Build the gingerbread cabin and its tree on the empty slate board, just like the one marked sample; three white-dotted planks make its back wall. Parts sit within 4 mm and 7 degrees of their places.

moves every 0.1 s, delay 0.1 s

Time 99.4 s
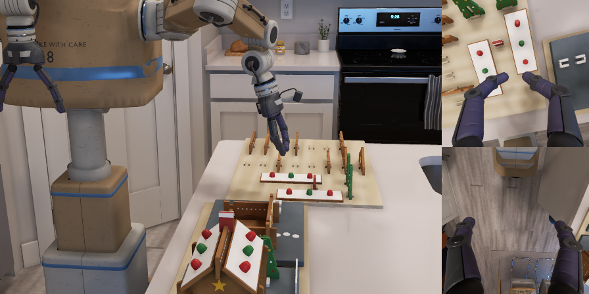C518 R389579578500600500599500485126t500426646i500574647e344499609 L540619617529595492472500404021t500519645i500481646e499521584

L515501562501466496500
L515501561501467496500e531515517
L516502562501465496500e530515520
L516503562502465496500
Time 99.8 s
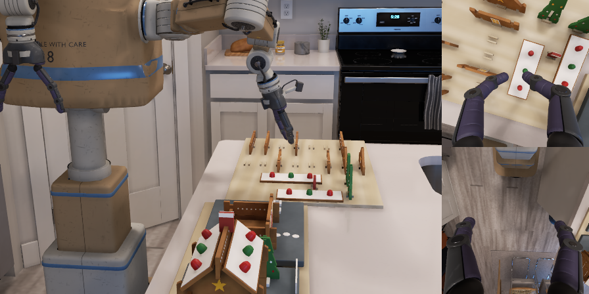C518 R389579578500600500599500485126t500426646i500574647e344499609 L545620641534594507518500402021t500519645i500481646e515527593

L516504563502466497500
L516505561503467497500
L517507562503466497500
L517508560503466497500
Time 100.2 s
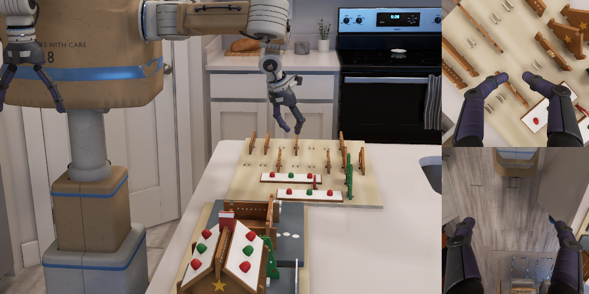C518 R389579578500600500599500485126t500426646i500574647e344500609 L552623672528592528570500428021t500519645i500481646e527535604

L516510558504467498500
L514513550504472498500
L511515539503478498500
L507515525502486499500
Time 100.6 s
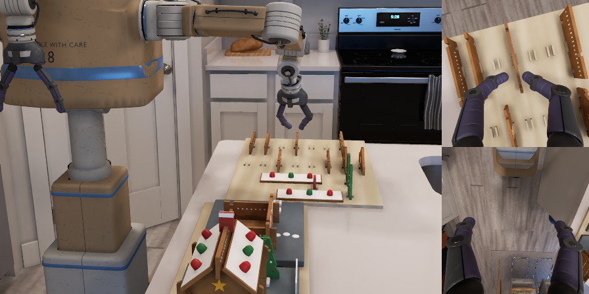C518 R389579578500600500599500485126t500426646i500574647e344500609 L558628698514589543595500470021t500519645i500481646e537540621

L503514514501492500500
L501508505501497500500
hold
hold
